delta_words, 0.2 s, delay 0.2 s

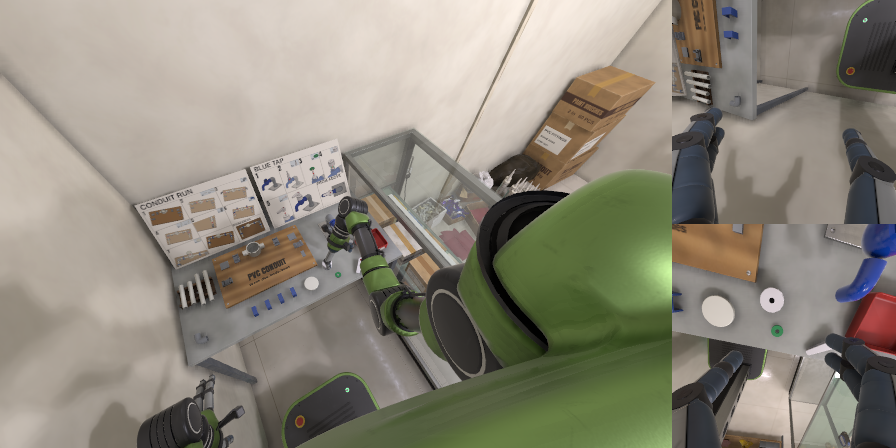R 11 859 481, 1 100 1, 68 -1 73, 91, tips 0 -55 146, 12 53 147, -12 53 147. L -295 789 4, -21 90 38, 43 43 -79, 126, tips 0 75 145, 12 -74 147, -12 -74 147. Camera 983, 0 80 60, 100 0 0

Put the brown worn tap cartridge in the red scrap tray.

R left 2 up 49 away 58 cw 35 tipright 1 close 30t500513500i500487500m500487500 L right 0
